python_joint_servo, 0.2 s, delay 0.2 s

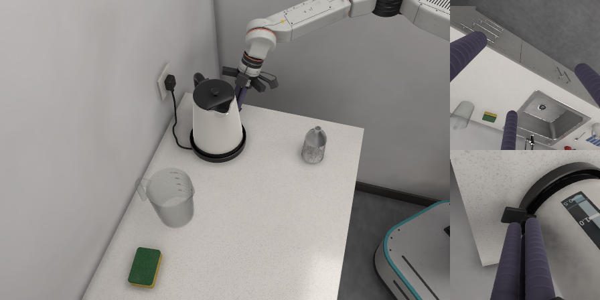R joints 100 75 72 71 82 70 145, 677 -650 69, 40 5 -92, -14 99 0, 8. L joints 155 14 43 76 11 -115 74, 571 91 458, 0 0 -100, 0 100 0, 116. Torso joints 781. Camera 1071 146 1063, -23 -53 -81, -89 46 -5
right.servo_j([1.751, 1.313, 1.248, 1.231, 1.430, 1.226, 2.532])
right.gripper.move(0.008)
left.servo_j([2.710, 0.250, 0.758, 1.332, 0.192, -1.998, 1.293])
left.gripper.move(0.116)
torso.move(0.781)

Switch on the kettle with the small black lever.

right.servo_j([1.712, 1.304, 1.241, 1.221, 1.462, 1.169, 2.542])
right.gripper.move(0.000)
left.servo_j([2.709, 0.248, 0.758, 1.329, 0.193, -2.000, 1.293])
